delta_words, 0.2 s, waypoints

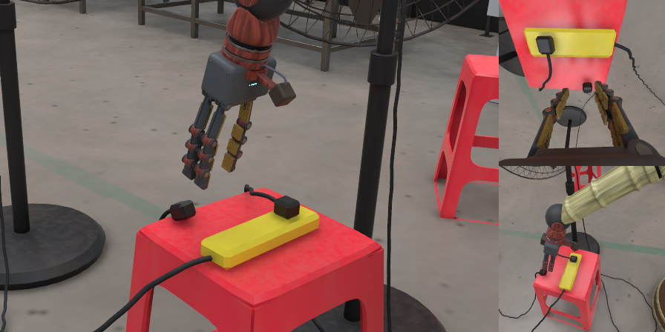R -33 394 973, -21 96 19, -67 0 -74, 57. Camera 962, 2 38 93, 100 -5 0

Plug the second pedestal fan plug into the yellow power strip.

R left 28 down 13 away 8 tipnear 1 ccw 1
